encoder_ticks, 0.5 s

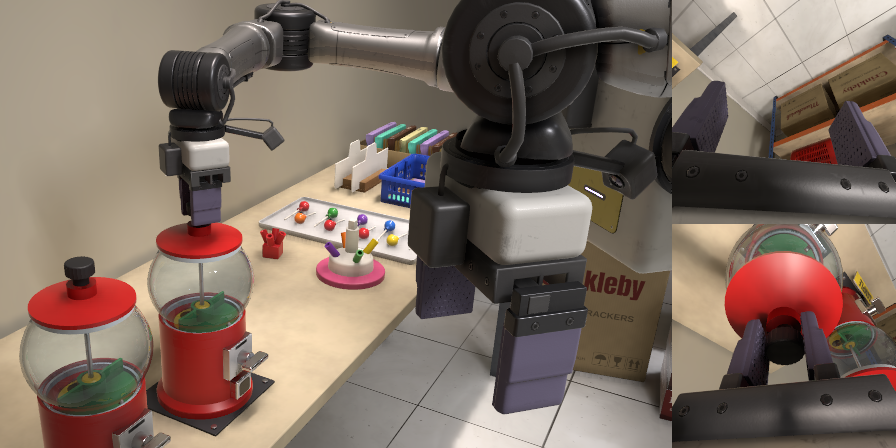R joints 94 43 -95 105 -88 87 -130, 516 -193 292, 0 0 -100, -20 98 0, 31. L joints -22 119 28 114 115 -82 34, 423 398 426, 0 0 -100, 0 100 0, 94. Torso joints 365. Base. Camera 628 731 649, -29 -88 -38, -95 30 4
3113,2534,972,3240,1050,3041,574,31,1794,3397,2365,3339,3359,1113,2436,94,365,0,0,2048

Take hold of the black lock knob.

3125,2533,960,3239,1058,3034,857,24,1795,3398,2367,3338,3362,1111,2436,94,363,0,0,2048
